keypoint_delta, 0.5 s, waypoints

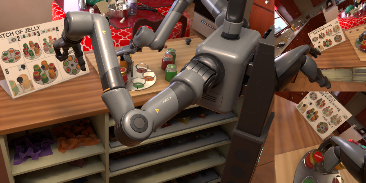R -41 768 1390, -1 100 1, -87 -1 50, 51, tips 16 15 123, 27 83 124, 6 81 125, -14 43 56. L -207 553 1038, 12 98 14, 75 1 -66, 95, tips 16 9 123, 29 -102 125, 6 -102 124, -13 -40 67. Base. Camera 870, 2 54 84, 100 -4 0

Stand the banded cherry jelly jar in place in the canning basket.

R500473500510501493489501507t501492500i501508500m500508500r500499502 L500500500497500503503500497t500500500i500500500m500499500r500500500 B500500500
